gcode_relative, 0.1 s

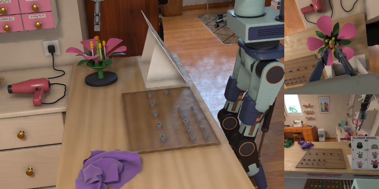R 712 -87 1056, 12 0 -99, 1 -100 0, 29. Base. Camera 650 1708 1527, -6 -90 -42, -99 10 -7

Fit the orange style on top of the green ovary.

G91 G1 X-14.9 Y-0.3 Z16.0 A0.0 B1.0 C0.0 S68.2
